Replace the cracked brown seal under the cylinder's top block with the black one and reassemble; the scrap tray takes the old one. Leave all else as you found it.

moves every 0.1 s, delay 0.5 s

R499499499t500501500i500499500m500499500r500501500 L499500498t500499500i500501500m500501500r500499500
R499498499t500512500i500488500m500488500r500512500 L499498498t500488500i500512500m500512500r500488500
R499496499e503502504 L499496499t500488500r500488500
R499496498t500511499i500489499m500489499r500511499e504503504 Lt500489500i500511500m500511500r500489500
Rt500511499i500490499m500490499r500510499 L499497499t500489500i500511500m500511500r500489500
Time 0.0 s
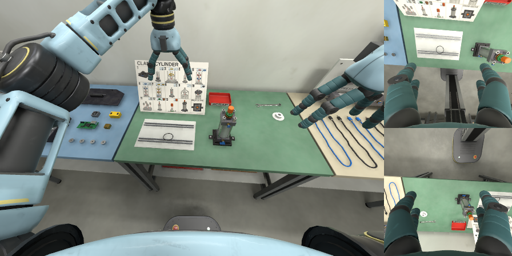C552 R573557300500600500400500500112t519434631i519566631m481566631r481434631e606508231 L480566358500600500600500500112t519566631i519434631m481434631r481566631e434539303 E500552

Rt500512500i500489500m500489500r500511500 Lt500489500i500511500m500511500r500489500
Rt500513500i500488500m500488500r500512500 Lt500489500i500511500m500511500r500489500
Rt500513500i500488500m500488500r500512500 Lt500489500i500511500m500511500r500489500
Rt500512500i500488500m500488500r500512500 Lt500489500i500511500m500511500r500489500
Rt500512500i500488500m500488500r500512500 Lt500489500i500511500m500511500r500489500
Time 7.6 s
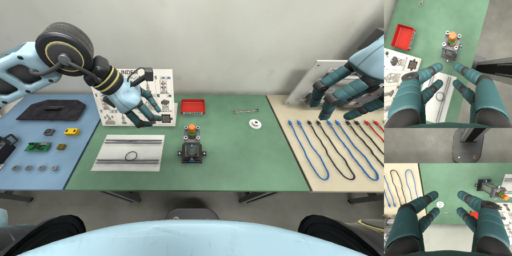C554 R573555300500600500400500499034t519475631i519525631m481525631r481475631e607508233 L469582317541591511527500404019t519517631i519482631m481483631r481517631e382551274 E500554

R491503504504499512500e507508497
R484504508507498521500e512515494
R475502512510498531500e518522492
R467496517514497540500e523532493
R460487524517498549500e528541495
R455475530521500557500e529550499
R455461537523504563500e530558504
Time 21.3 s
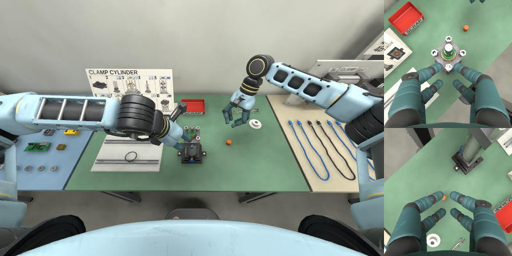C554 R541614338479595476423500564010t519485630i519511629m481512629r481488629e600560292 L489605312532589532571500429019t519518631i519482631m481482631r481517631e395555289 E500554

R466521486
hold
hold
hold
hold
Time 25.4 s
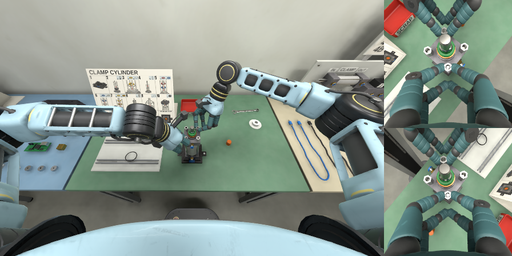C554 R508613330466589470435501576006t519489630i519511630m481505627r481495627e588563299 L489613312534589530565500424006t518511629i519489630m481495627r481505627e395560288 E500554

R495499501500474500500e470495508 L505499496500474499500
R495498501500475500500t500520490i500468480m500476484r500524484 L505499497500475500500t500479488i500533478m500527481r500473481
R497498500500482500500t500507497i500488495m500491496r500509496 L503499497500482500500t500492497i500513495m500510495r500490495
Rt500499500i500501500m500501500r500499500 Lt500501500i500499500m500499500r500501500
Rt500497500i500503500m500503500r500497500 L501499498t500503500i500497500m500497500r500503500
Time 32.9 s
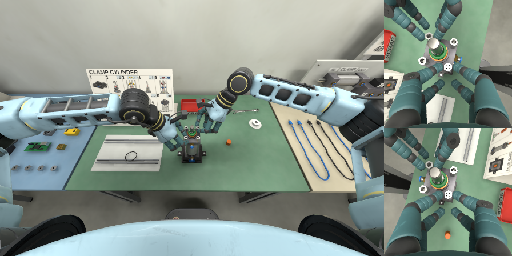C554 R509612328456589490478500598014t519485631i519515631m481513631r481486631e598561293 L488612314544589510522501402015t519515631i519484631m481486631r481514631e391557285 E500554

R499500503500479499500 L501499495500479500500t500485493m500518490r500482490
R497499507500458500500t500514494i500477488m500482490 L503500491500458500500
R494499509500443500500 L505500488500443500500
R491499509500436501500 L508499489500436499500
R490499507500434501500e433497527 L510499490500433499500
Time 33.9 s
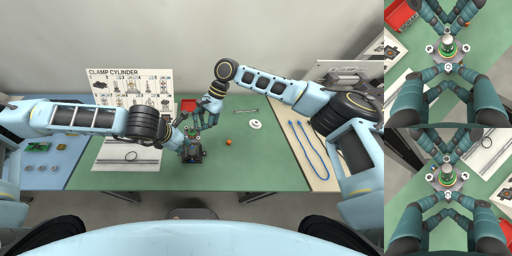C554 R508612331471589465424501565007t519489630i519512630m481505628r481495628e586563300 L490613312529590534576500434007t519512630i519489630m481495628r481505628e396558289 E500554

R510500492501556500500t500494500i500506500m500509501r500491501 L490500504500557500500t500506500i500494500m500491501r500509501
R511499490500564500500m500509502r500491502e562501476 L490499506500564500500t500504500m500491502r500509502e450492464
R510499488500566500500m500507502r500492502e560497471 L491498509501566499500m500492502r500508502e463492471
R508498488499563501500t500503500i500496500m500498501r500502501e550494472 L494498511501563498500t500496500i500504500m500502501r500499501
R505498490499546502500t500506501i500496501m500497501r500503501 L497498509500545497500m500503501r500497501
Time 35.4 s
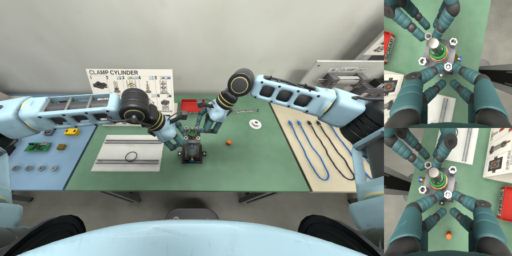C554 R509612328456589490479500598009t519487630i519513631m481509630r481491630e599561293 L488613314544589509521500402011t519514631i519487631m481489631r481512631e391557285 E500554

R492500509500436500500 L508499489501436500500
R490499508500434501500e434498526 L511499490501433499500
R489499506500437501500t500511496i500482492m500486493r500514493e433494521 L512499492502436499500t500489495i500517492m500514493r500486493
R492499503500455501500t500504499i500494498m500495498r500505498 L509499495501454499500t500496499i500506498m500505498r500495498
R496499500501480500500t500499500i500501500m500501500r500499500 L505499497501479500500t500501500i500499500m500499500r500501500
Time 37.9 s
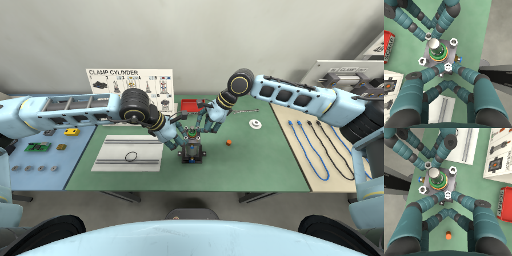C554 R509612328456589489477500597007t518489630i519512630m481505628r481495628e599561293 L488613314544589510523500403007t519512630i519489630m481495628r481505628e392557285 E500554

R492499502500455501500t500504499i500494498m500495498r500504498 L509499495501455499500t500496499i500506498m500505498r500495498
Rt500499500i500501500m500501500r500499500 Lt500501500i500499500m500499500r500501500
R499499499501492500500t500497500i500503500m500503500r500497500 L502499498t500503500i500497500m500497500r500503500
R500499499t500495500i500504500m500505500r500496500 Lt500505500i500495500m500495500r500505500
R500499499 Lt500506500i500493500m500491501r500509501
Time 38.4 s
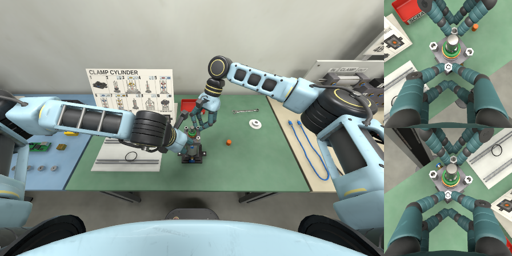C554 R507612331478589460413501550007t518489630i519512630m481505628r481495628e581562302 L490613311522590539587500450007t519512630i519489631m481495628r481505628e400557293 E500554

Rt500498500m500505501r500494501 Lt500504501i500495500m500491502r500509502
Rt500498500i500502500m500506501r500493501 Lm500492502r500508502
Rt500498501i500502500m500507502r500493502
R502500498500511500500m500506502r500494502 L498500499500511500500
R506500496500531500500 L494500501500531500500m500498500
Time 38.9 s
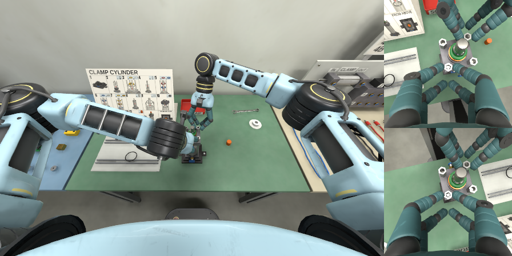C554 R506612332490589455402500522014t518485630i519515630m481509628r481492628e569561305 L492612311510589544598500478014t519516630i519486631m481492629r481509629e412558299 E500554

R510500494500550500500t500499500i500501500 L491500503500550500500r500501500
R511499492500560500500e561501479 L490499506500561500500m500499500e447491465
R510499489500564500500m500501500r500499500 L491498508501565499500
R508498488500565501500 L493498511501566499500
R506499488499555501500t500504500i500496500m500496500r500505500 L495498510501555498500t500494500i500505500m500504500r500495500
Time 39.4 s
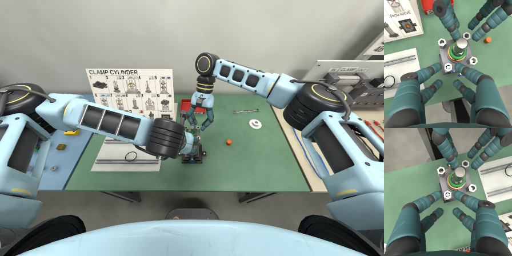C554 R506612332487589456404500528021t518481631i519518631m481517630r481483630e569561305 L492612311513589543596500472023t519520631i519481631m481482631r481519631e411558299 E500554

R503498492499535502500r500505500 L498497507500535498500
Rt500504500m500496500 L499498503500516498500t500494500i500505500m500504500r500495500
Rt500504500i500496500m500496500r500505500 Lt500496500i500505500m500504500r500495500
Rt500504500m500496500 Li500504500m500504500
Rt500504500i500496500 Lt500496499i500504499m500504499r500496499
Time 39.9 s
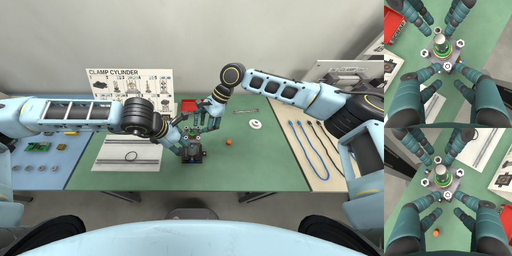C554 R509612330462590478450500586023t518480631i519519631m481519631r481481631e592561297 L489613313538590522549501413023t519520631i519480631m481481631r481519631e393555287 E500554

Rt500503499i500496499m500496498r500505498 Lt500490495i500513494m500512495r500488494
R501500499t500509496i500486494m500487494r500513494 Lt500485493i500521490m500519491r500481490
Rt500514493i500478489m500479489r500521489 Lt500487494i500518491m500513493r500487493
Rt500514493i500477488m500482490r500518490 Lt500489495i500517492m500509495
R500500501500489500500t500515493i500476488m500482491r500518490 L500499497500488500500i500516492r500491496
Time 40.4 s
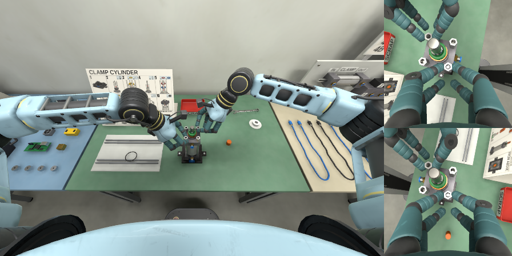C554 R509612328456589490478500598011t518486631i519514631m481513631r481488631e599561293 L488612314545589510521500402010t519513632i519486631m481486631r481512631e391556285 E500554

R498499505500469500500m500482490 L502500493500468501500
R495499509500450500500e460501524 L504500490500449501500t500488494i500518491m500510495r500490495
R493499510500439500500 L507500489500439500500t500487494i500519491m500511494r500489494
R491499509500435500500 L509499490501434499500t500486494i500520490m500513493r500487493
R489499507500434500500 L511499492501433499500t500485493i500522489m500515492r500485492
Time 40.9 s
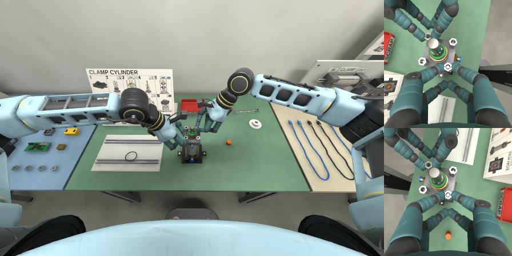C554 R509612328456589490478500597007t518489630i519512630m481506628r481495628e599561293 L488612314545589510521500402007t519512631i519488631m481494628r481505628e391556285 E500554

R490499504500446501500t500508497i500487495m500491496r500509496 L510499494502444499500t500492497i500512495m500508496r500492496
R494499501500467501500t500499500i500499500m500499500r500500499 Lt500499500i500499500m500499500r500501500
R500499498501497500500t500498500i500502500m500502500r500498500 L501499498501496499500t500502500i500497500m500498500r500503500
R505500496501527499500t500496500i500504500m500504500r500496500e529498493 L495499501500527500500t500504500i500496500m500496500r500504500
R509500494501549499500t500494500i500506500m500508501r500492501 L491500503500549500500t500506500i500494500m500494501r500508501
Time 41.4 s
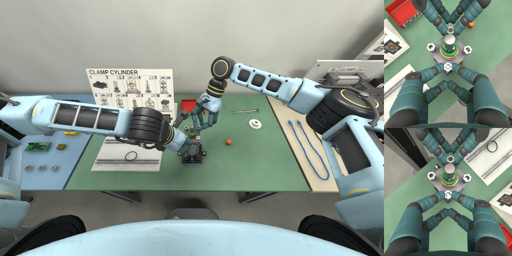C554 R507612331474589462418501557007t519489630i519512630m481506628r481495628e583562302 L490612312525590536581500442007t519511630i519488630m481494628r481505628e398556291 E500554

R510499491500561500500i500506500m500509502r500491502 L490499505500561500500t500506500m500492502r500509502
R510498489500566501500i500503500m500508502r500492502 L491499507500565499500t500503500m500493502r500509502
R508498487500567501500m500506501r500494501 L493498510500567499500m500494502r500506502
R506499489499555502500t500504501i500495500m500497501r500503501e544496474 L495498510501555498500t500495500i500504500m500502501r500499501e484498486
R503499492499535502500m500496500r500504500 L498497507501535497500m500503501r500498501e493498493
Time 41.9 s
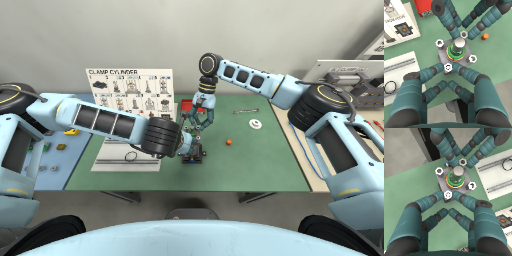C555 R507612331482589459408501540014t519485630i519515631m481509629r481491629e572561304 L491612311518589541592500460014t519515631i519485630m481490628r481508628e408557297 E500554

Rt500504500i500495500m500496500r500504500 L499498504t500495500r500497500
R500499497t500505500i500495500m500496500r500504500 L500499501500506499500t500495500i500504500m500504500r500496500
Rt500503499i500497499m500497499r500503499 Li500504500m500503500r500496500
Rt500508497i500489496m500488496r500512496 Lt500501500
Rt500513493i500480490m500481490r500519490 Lt500496498i500505498m500506498r500495498
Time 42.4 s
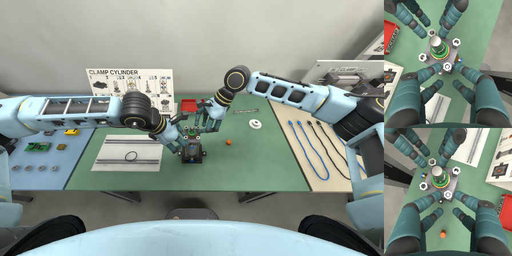C554 R509612329457590487471500596018t519483631i519517631m481516631r481484631e596561295 L488613314542590513529500404018t519517631i519482631m481484631r481516630e392556286 E500554

Rt500515492i500476487m500479488r500521488 Lt500489495i500514493m500515493r500487493
Rt500514493m500483490r500517490 Lt500483492i500522488m500522488r500479488
Rt500515493i500476487m500483490r500517490
R500499501500489500500 L500499496500488500500t500484492i500522489
R498499505500469500500 L502499493500468500500t500484493
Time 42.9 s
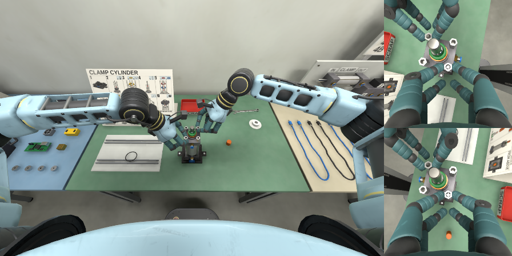C554 R509612328456589490479500598009t519488630i519513631m481507629r481493629e599560293 L488612314545589510521500402011t519514631i519487631m481489631r481512631e391555285 E500554

R496499509500450500500 L504499490500449500500r500484491
R493499510500438500500 L507499489500439500500
R490499509500434501500 L509499490501434499500
R489499507500433501500e430496525 L511499491501433499500e556503539
R490498504500445501500t500507498i500487495m500491496r500509496 L510499493501444499500t500492497i500512495m500509496r500492496e555502532
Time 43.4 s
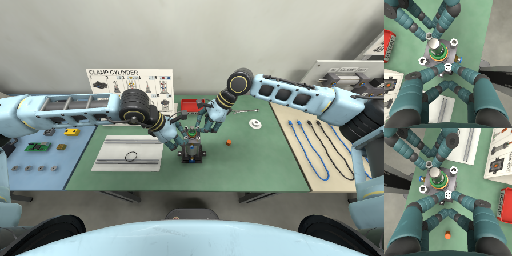C554 R509612328457589488473500596007t519489630i519512630m481505628r481495628e598560293 L488613314544589512527500404007t519512630i519488630m481495628r481506628e391555285 E500554

Rt500500501i500501500m500501500r500501500 L507499496501465499500t500499500i500499500m500501500r500501500
R499498499501497500500t500498500i500502500m500502500r500498500 L501499498501496500500t500502500i500498500m500498500r500502500
R505499496501527499500t500497499i500504500m500504500r500496500 L495500501500527500500t500504500i500496500m500496500r500504500
R509500494501549500500t500495500i500505500m500507501r500492501e551501486 L491500503500549500500t500506500i500495500m500491501r500506501
R511499491500561500500t500494500i500505500m500509501r500491501 L489500506500561500500t500506500i500495500m500490502r500508502
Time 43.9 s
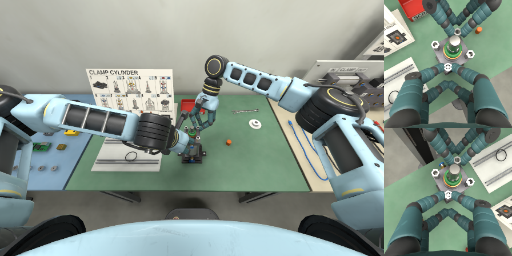C554 R507612332481589458409500541007t519489630i519512630m481505628r481495628e577562303 L491613311518589541591500458007t519511630i519488630m481495628r481506628e403556294 E500554

R510499489500566501500t500496501m500508502r500492502 L490499508500565499500t500503501m500491502r500507503
R509499487499567501500m500506501r500494501 L492498510500566499500i500498501r500506502
R506499488499555502500t500504500i500496500m500498501r500502501 L496497510500555498500t500496500i500503501m500503501r500498501
R503499492499535502500m500497501r500503501 L498497507501535497500t500494500m500503501
Rt500505501 Lt500494500i500505500m500504500
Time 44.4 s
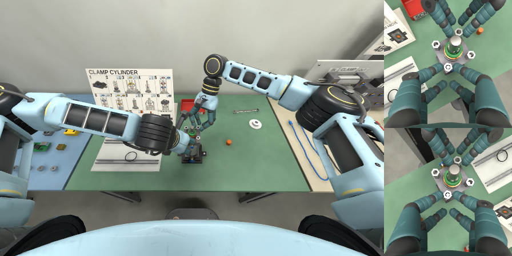C554 R507612331476590463416500555017t519484630i519517631m481511629r481489629e577561303 L490613311524590537584500445018t519517631i519483630m481489629r481512628e404555295 E500554

R500499498t500504500i500496500m500496500r500504500 Lt500495500i500505500m500504500r500496500
Rt500504500i500496500 Lt500499500i500502500m500502500r500499500
Rt500502499i500499500m500499499r500501499 Lt500495497i500507497m500507497r500493497
Rt500506498i500493497m500493497r500507497 Lt500489495i500515493m500515493r500486493
Rt500512494i500484492m500484492r500516492 Lt500485493i500521489m500520489r500480490
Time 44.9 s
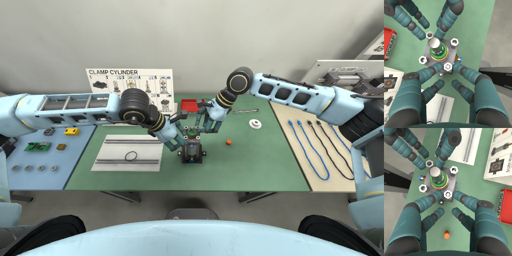C554 R509612328456589489475500597017t519484631i519517631m481515631r481485631e598560294 L488612314543589512526500403017t519516631i519483631m481485631r481515631e392555286 E500554

Rt500516492i500476487m500478488r500522488 Lt500485493i500522489m500517490r500483491
Ri500477488m500483490 Lt500484492i500523488m500517490r500483491
R499499501500489500500m500483491r500517491 L501499497500489500500
R498499505500468500500 L502500493500469501500e506494505
R495499509500450500500 L504500490500450501500
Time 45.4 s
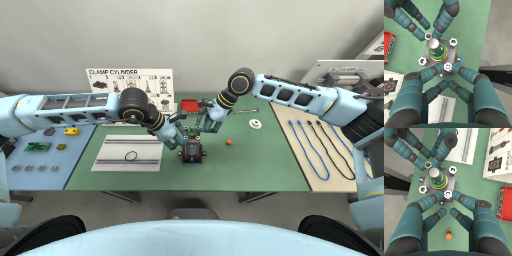C554 R509612328455589491479500598009t519488631i519513630m481509629r481491629e599560293 L488612314545589510521500402008t519512630i519488630m481494628r481506628e391555285 E500554

R493499510500439500500e447501528 L507499489500439500500
R490499509500435500500e436499528 L509499490500434499500
R489499507500433500500e432495523 L511499491501432498500
R490499504500445500500t500508497i500488495m500491496r500509496 L510499494501444499500t500492497i500512495m500509496r500491496
R493499501500466500500t499500500i500501500m500500499r500500499 L507499496501465499500t500499500i500499500m500501500r500501500
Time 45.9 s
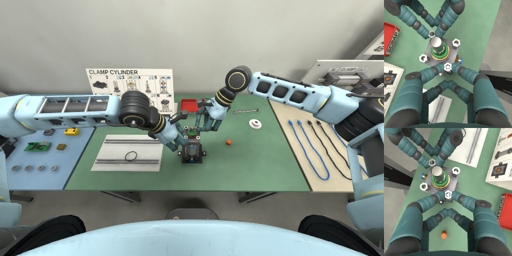C554 R509612329459589482461500592007t519489630i519512630m481505628r481495628e597561295 L488612314541589518539500408007t519511630i519488630m481495628r481505628e392554286 E500554

R499499499501497500500t500498500i500502500m500502500r500498500 L501499498501496499500t500502500i500498500m500498500r500502500
R505499496501527500500t500496500i500504500m500504500r500496500 L495499501500527500500t500504500i500496500m500496500r500504500
R509499494501549500500t500495500i500506500m500507501r500492501e553501485 L491500503500549500500t500506500i500495500m500492501r500507501
R510499491500561500500t500494501m500509502r500491502 L489500506500561500500t500506501i500495501m500491502r500508502
R510499489500565500500t500496501i500503501m500508502r500492502 L490499508500565499500t500503501m500492502r500508502
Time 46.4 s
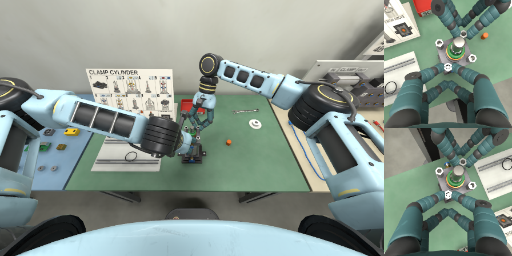C554 R506612332487589456404500529008t519489630i519513630m481506628r481494628e572561305 L491612311513589543596500471008t519512630i519488630m481494628r481506628e408554297 E500554

R509499487499567501500m500506502r500494502 L493498510500566499500m500494501
R506498488499556502500t499505500i500497501m500498501r500502501 L496497510501555498500t500495500i500505500m500502501r500498501
R504498492499535502500i500496500m500497501 L498497507501535497500i500505500m500503501r500497501
Rt500506500i500495500m500496500 Lt500494500i500505500
Rt500505500i500495500m500496500r500504500 L499499500500506499500t500496500i500505500m500504500r500496500
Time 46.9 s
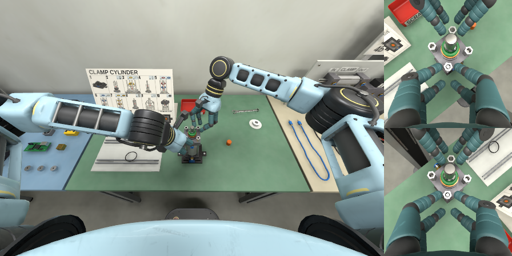C554 R508612331470590468428500569021t519482631i519519630m481514629r481486630e583561302 L490613312530590532572501431021t519519631i519482631m481486630r481514630e400553292 E500554

R499500499t500503500i500495500 Lt500495499i500507498m500507498r500493498
Rt500504498i500495498m500495498r500505498 L500500499t500490495i500515493m500515493r500485493
Rt500510495i500487494m500487494r500513494 Lt500485492i500523487m500522488r500479488
Rt500514493i500480490m500481490r500519490 Lt500487494i500521490m500515492r500485492
R499499501500489500500i500480489m500484491 L501499497500488500500t500485494i500522489m500516492r500484492
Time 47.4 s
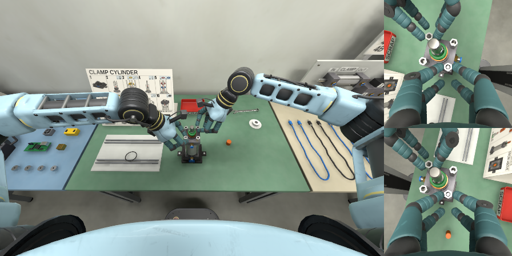C554 R509612328456589490479500598013t519486631i519515631m481514631r481486631e599560293 L488612314544589510522500402012t519514631i519486631m481486631r481514631e391554285 E500554

R498499505500469500500t500514493i500479489m500484491r500515491 L502499493500468500500t500484493i500523488m500517491r500483491
R495499509500450500500t500514493i500478488r500516491e460502524 L504500489500449500500i500524488
R493499510500439500500e447499528 L507500489500439500500
R490499509500435501500 L509499490500434499500
R489499507500433501500 L511499492501433499500t500486494i500522489m500515492r500485492
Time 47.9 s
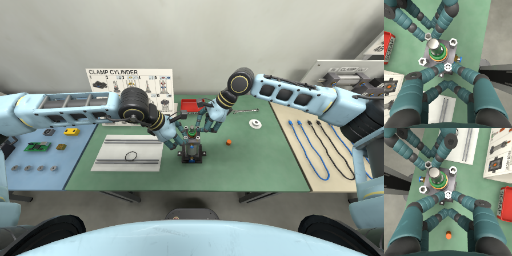C554 R509612328456589490478500598007t518489630i519512630m481506628r481494628e599560293 L488612314544589510521500402007t519512630i519488630m481495628r481506628e391554285 E500554

R490499504500445501500t500508497i500489495m500492496r500508496 L510499494501444499500t500493497i500511495m500508496r500492496
R494499501500466500500t500499500i500499500m500499500r500499500 L507499496t500499500i500499500m500501500r500499500
R499499499501497500500t500498500i500502500m500502500r500498500 L501499498501496500500t500502500i500497500m500498500r500502500e505497502
R505499496501527499500t500496500i500504500m500504500r500496500e530499492 L495500501500527500500t500504500i500496500m500496500r500504500e470495484
R509499494501549499500t500495500i500506500m500508501r500493501e552499485 L491500503500549500500t500506500i500494500m500492501r500508501e450495470
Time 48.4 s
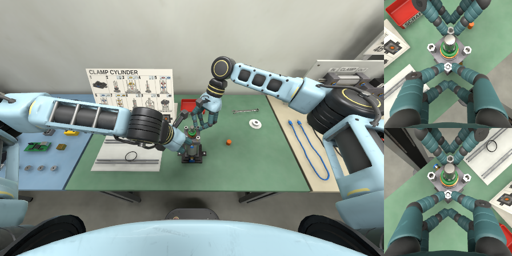C554 R507612331474589463418500558007t519489630i519512630m481505628r481495628e583561302 L490612312526590536581500442007t519511630i519488630m481495628r481505628e398553291 E500554

R511498491500561500500t500494500i500506500m500509502r500491502e561497479 L490499505500561500500t500507500i500495500m500491501r500509501
R510499489500565500500t500496500i500503500m500508502r500492502 L490499507500565499500t500504500m500492502r500508502
R508499487500567501500t500498501i500501501m500506502r500494502 L492498510500566499500t500501500m500494501r500506501
R506499488499556502500t500503501i500497501m500498502r500502502 L495498510501555498500t500496500i500504500m500502501r500498501
R503499492499535502500i500496501m500497501r500503501 L498498507501535497500r500497501
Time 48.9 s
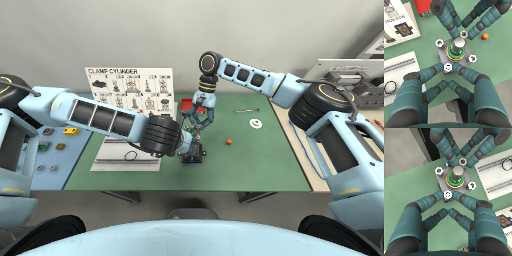C555 R506611331482589458409500540014t519485630i519515630m481509628r481491628e572561304 L491611311518589541591500460014t519515631i519485631m481491629r481509629e408553297 E500554

Rt500505500i500495500m500495500r500504500 Lt500496500
R500499498t500506500i500494500m500496500r500504500 Lt500496500i500504500m500504500r500496500
Rt500502499i500496499m500496499r500504499 L500500500500501500500t500496500i500504500
Rt500507497i500489496m500489496r500512496 Lt499500500i500501500m500501500r500499500
Rt500512494i500481491m500481491r500519491 Lt500495498i500507497m500508497r500492497
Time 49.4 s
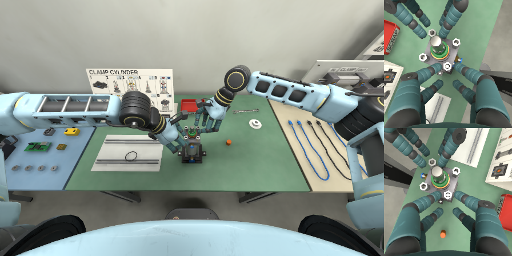C554 R509612329457590487471500596020t519482631i519518631m481516631r481484631e596560295 L488612314542590513529500404019t519518631i519482631m481484631r481516631e392553286 E500554

Rt500516493i500476487m500478488r500522488 L500499499t500489495i500516492m500516492r500483492
Lt500484492i500524487m500523487r500476487
Ri500476487 Lt500485493i500522489m500518490r500482490
R500499501500489500500 L501499496500489500500i500522489
R498499505500469500500 L502499492500468500500r500483490
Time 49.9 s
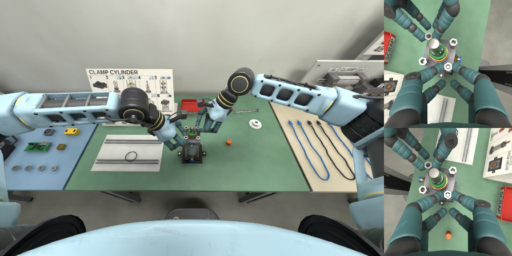C554 R509612328456589490479500598009t519487630i519512631m481507629r481493629e599560293 L488612314545589510521500402011t518514631i519486631m481488631r481512631e392553285 E500554

R496499508500450500500 L504499489500450500500
R493499509500439500500e447500528 L507499488500439500500
R491499508500434501500 L509499489501434500500
R489499507500433501500 L511499491501433499500e556499538
R490499504500445501500t500507497i500488494m500491495r500509495 L511499493502444499500t500493497i500512495m500509496r500491496
